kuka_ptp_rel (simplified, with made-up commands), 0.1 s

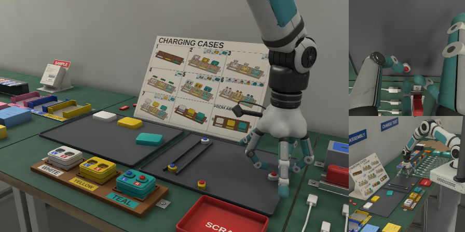R joints 6 63 77 0 39 25, 677 -68 32, 0 0 -100, 86 -51 0, 30, tips 0 -23 133, 112 -36 130, 13 19 133, -13 18 133, -113 -37 129. Torso joints 781. Base. Camera 136 -395 370, 57 74 -35, 79 -61 2

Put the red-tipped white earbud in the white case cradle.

PTP_REL {A1 0.05, A2 0.29, A3 -0.06, A4 0.00, A5 -0.23, A6 -0.05}
